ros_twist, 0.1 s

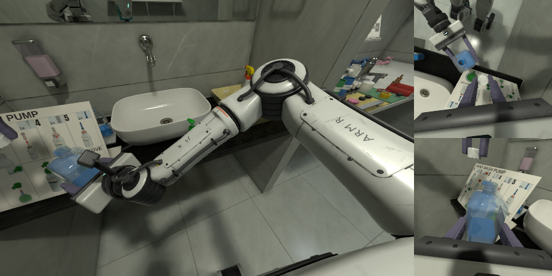R 451 254 128, 54 77 -34, 82 -58 1, 72. L 446 322 283, 0 0 -100, -56 83 0, 31. Base. Camera 151 -22 458, 72 -19 -67, -26 -97 0

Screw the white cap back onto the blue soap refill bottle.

right_twist: {linear: {x: -0.026, y: 0.024, z: -0.062}, angular: {x: 0.00, y: 0.00, z: 0.00}}
right_gripper: {position: 0.062}
left_twist: {linear: {x: -0.035, y: -0.164, z: -0.009}, angular: {x: 0.03, y: -0.01, z: 1.95}}
left_gripper: {position: 0.001}
cmd_vel: {linear: {x: 0.000, y: 0.000}, angular: {z: 0.00}}
